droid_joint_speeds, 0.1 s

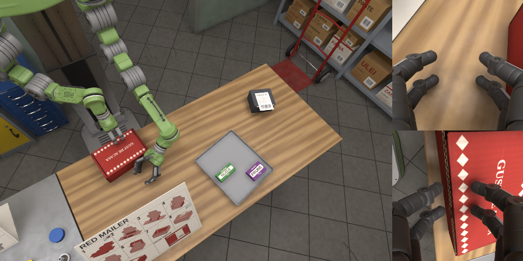R joints -37 -37 89 58 31 -118 70, 439 24 938, 30 3 -95, 95 9 30, 34, tips 18 -26 146, 18 25 146, -18 26 147, -18 -26 146. L joints 4 16 50 18 78 -88 31, 659 48 885, 26 -74 -62, -94 -34 0, 54, tips 18 35 146, 18 -35 147, -18 -34 146, -18 35 147. Torso joints 724. Base. Camera 1058 38 2009, -38 28 -88, 53 85 4

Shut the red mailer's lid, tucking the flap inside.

[0.00, 0.00, 0.00, 0.00, 0.00, 0.00, 0.00, 0.72, 0.000, 0.000, 0.000, 0.000, 0.000, 0.000, 0.000, 0.000, 0.000, 0.000, 0.000, 0.000, 0.00, 0.00, 0.00, 0.00, 0.00, 0.00, 0.00, 0.57, 0.000, 0.000, 0.000, 0.000, 0.000, 0.000, 0.000, 0.000, 0.000, 0.000, 0.000, 0.000, 0.000, 0.000, 0.000, 0.00]
